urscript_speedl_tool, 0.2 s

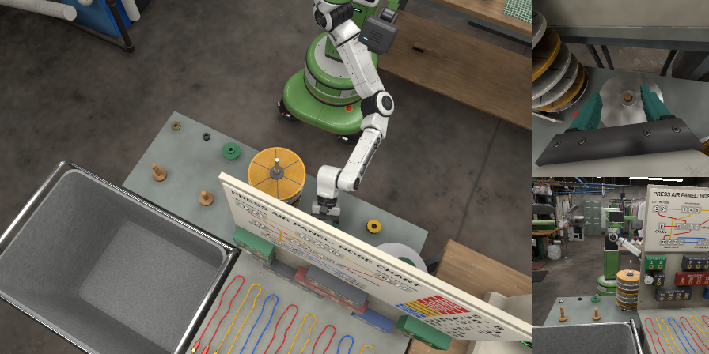R 183 1403 327, -8 62 -78, -99 0 11, 68. Base. Camera 1548, -1 93 37, 100 1 0

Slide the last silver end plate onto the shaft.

speedl(in_tool([-0.073, 0.028, 0.186, 0.05, -0.02, -0.04]), a=5)
rq_move(71)
set_base([0.000, 0.000, 0.00])
